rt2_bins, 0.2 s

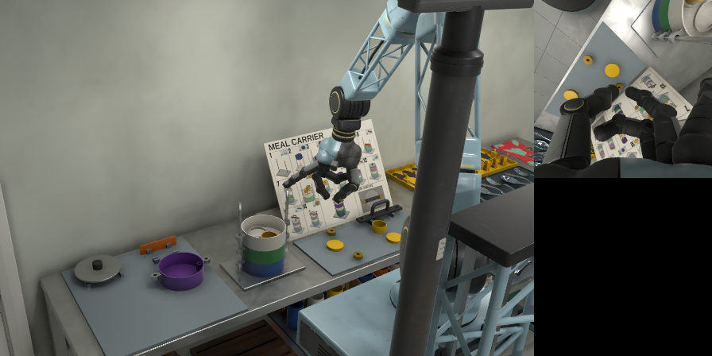R 600 -203 193, 11 3 -99, 79 61 10, 9, tips 0 -19 176, 30 123 158, 0 14 178, -30 -25 119. Base. Camera -506 774 972, 74 -51 -45, -56 -83 2

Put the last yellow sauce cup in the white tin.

0 137 92 121 122 128 153 239 128 128 128 128 128 128 128 128 128 128 128 128 128 128 128
